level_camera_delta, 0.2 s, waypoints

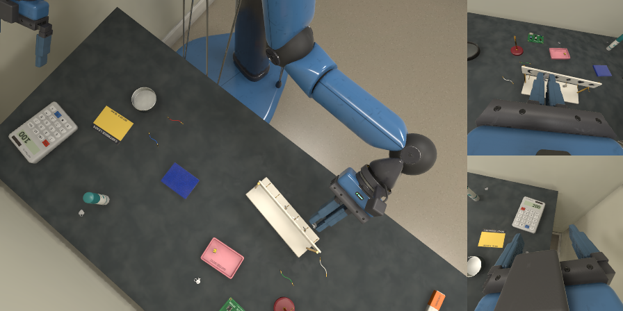R -469 659 364, -40 69 -60, -91 -21 36, 94. L 181 699 -4, -63 56 -53, -66 -4 75, 10. Base. Camera 832, 0 98 19, 100 0 0

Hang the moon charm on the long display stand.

L511512493495501503497 B500500500
